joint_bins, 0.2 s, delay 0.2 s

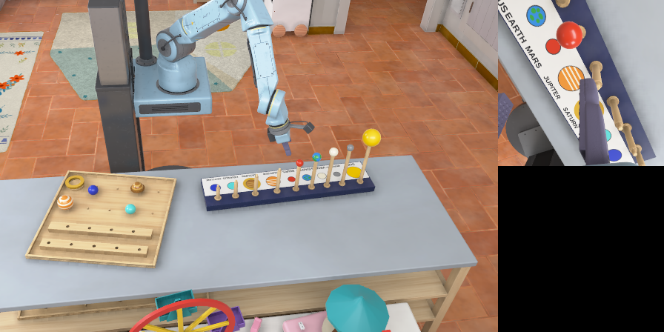R joints 46 46 -21 98 45 42 75, 392 -485 197, 34 -8 -94, -21 -98 1, 62. Torso joints 511. Camera 27 -1695 1199, 15 75 -65, 99 -15 5

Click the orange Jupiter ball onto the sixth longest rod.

149 125 132 140 134 129 102 220 128
